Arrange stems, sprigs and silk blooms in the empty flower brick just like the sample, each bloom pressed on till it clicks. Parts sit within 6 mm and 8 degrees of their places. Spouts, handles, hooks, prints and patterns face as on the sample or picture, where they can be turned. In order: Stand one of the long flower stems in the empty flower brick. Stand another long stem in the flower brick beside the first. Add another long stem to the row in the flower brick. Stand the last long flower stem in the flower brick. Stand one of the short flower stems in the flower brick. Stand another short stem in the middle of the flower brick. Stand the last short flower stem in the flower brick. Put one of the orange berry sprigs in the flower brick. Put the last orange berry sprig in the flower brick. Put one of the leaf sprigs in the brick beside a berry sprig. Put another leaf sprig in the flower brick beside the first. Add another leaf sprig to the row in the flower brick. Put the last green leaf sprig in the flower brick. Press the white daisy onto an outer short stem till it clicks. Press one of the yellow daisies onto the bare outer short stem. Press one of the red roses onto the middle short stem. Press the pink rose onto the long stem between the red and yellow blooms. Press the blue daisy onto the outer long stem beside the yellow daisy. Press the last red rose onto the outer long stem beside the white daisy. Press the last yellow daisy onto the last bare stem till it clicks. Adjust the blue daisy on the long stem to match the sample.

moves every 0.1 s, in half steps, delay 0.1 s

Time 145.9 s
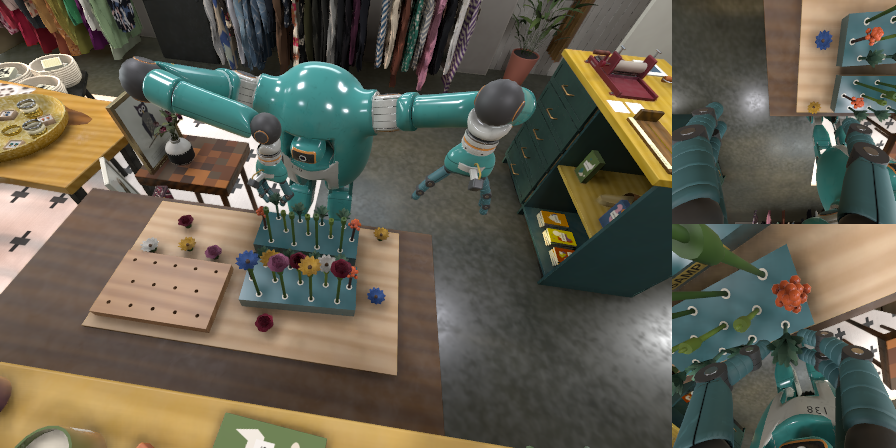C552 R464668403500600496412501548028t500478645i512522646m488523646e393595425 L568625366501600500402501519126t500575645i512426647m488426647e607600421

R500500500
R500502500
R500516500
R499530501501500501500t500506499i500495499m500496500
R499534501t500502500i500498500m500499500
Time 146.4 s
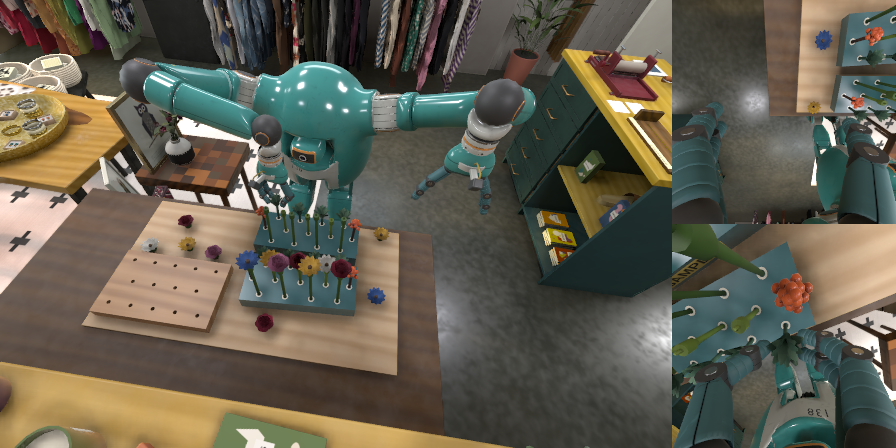C552 R464670403500600497412501548028t500478645i512522646m488523646e394595424 L568625366501600500402501519126t500575645i512426647m488426647e607600421

R500528500501500501500t500499500i500501500m500501500
R500516500t500498500i500502500m500502500
R500506500t500497500i500503500m500503500
Rt500496500i500504500m500504500
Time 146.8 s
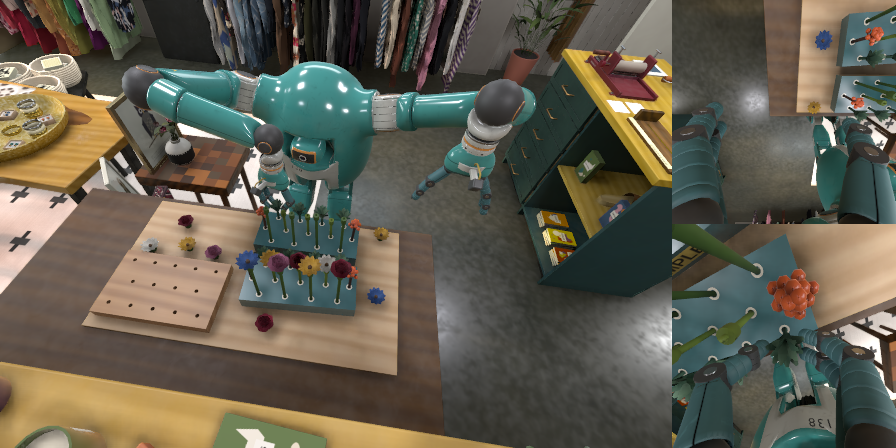C552 R464675403499600497412500548032t500475645i512524646m488525646e394598422 L568625366501600500402501519126t500575645i512426647m488426647e607600421

R500498500t500492500i500507500m500507500
R500482500
R497462500t500496500i500503500m500502500
R479440495500498500500t500493500i500507500m500506500e479472530
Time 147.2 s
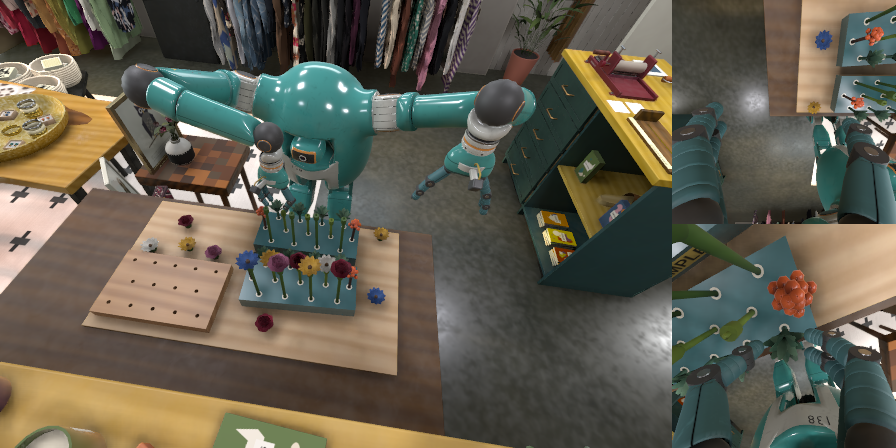C552 R464674403499600497412500548044t500469645i512530647m488531646e394598423 L568625366501600500402501519126t500575645i512426647m488426647e607600421

R458426489
R433436482501496499500
R412458477501494499500
R401476474
